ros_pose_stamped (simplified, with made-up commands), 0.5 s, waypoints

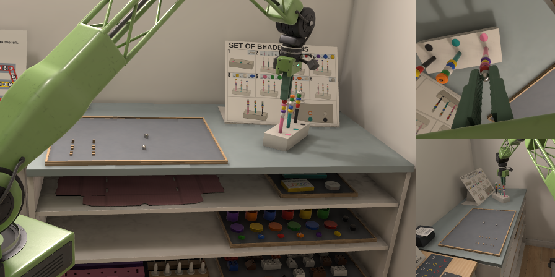R 952 -326 153, 0 0 -100, -100 3 0, 13. Base. Camera -543 -702 579, 86 36 -35, 41 -91 8
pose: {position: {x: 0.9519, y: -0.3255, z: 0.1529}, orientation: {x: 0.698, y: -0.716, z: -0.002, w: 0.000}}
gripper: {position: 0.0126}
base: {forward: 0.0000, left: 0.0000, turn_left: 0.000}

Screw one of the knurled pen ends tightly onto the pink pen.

pose: {position: {x: 0.9531, y: -0.3244, z: 0.1529}, orientation: {x: 0.464, y: -0.886, z: 0.002, w: -0.001}}
gripper: {position: 0.0093}
base: {forward: -0.0002, left: 0.0002, turn_left: -0.001}
